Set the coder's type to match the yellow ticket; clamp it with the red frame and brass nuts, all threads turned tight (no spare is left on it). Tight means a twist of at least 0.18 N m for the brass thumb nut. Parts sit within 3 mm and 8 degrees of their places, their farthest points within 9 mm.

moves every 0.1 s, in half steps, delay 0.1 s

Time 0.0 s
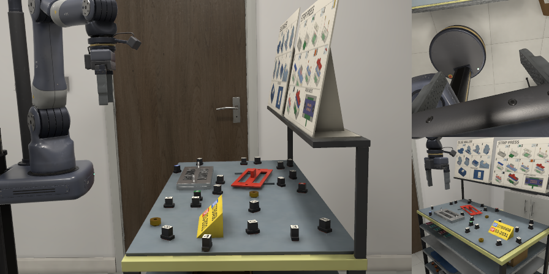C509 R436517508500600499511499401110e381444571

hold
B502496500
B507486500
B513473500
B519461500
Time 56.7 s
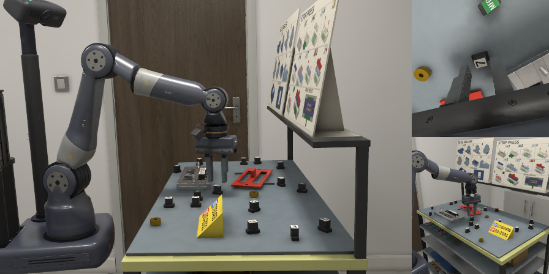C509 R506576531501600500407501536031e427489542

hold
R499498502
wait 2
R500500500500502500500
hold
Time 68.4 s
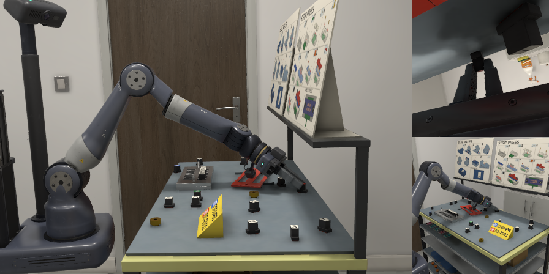C509 R565580528574556462546499589014e450503548

R481470501
R474456502
R469446503
R459442516502508501500
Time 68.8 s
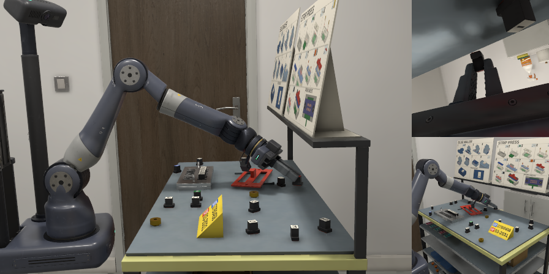C509 R561573528574555462546499589014e446499548

R450448532504518505500
R441460554505528507500
R430478569505534507500
R424492577503538506500
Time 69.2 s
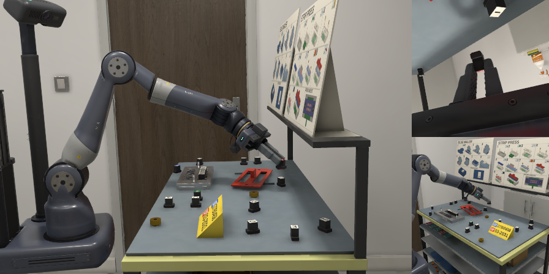C509 R550563537566559454558498581014e436494552

R422500576502542505500
R425510575501542503500
R425518578497542501500
R427526574496540500500
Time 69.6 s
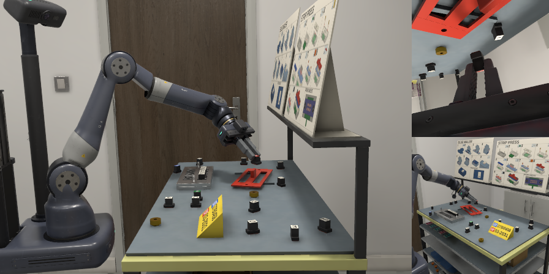C509 R534564553548561438580499561014e434493561

R428534572494538499500
R436538563493534496500
R446542553493530496500
R463540534495520497500
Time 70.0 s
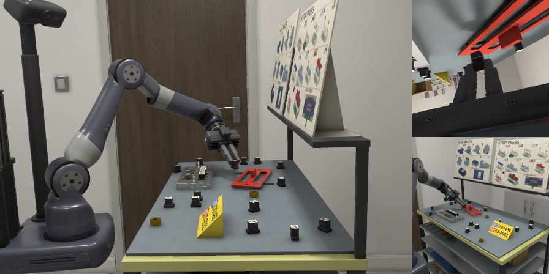C509 R519572568531558424593500538014e437498572

R479534518498510499500
R491518504
R498506499
R499500497500500500500
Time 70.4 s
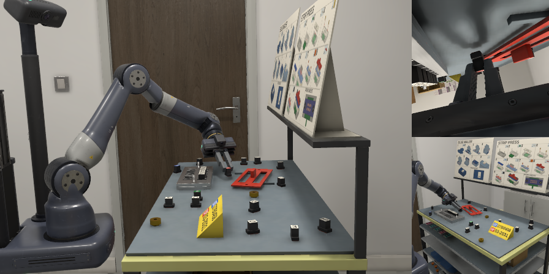C509 R516578572526556421595500531014e440502578

hold
hold
R498498499508500502500
R497496501518500505500
R497494501521500507500
